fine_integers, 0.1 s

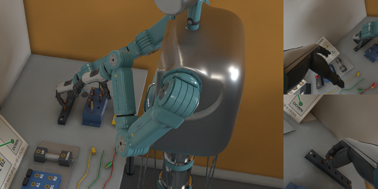R 532 -229 74, 7 0 -100, 100 -1 7, 3, tips 15 37 124, 24 55 125, 7 54 125. L 346 -23 351, 0 0 -100, -100 0 0, 96, tips 15 12 123, 21 -106 124, 4 -106 125. Base. Camera 13 1217 1565, 9 -72 -69, -99 -16 4
53213,-22874,7439,21962,21787,708,264,1522,3674,12442,2372,5466,12531,660,5410,12513,34606,-2310,35125,22217,-22211,-1,9600,1518,1195,12311,2121,-10563,12425,409,-10616,12531,0,0,0

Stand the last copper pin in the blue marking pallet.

53215,-22872,9939,21956,21791,732,0,1612,4545,12183,2332,5255,12407,583,5205,12388,34597,-2318,35133,22217,-22213,-1,9600,1518,1195,12311,2121,-10563,12425,409,-10616,12531,0,1,0
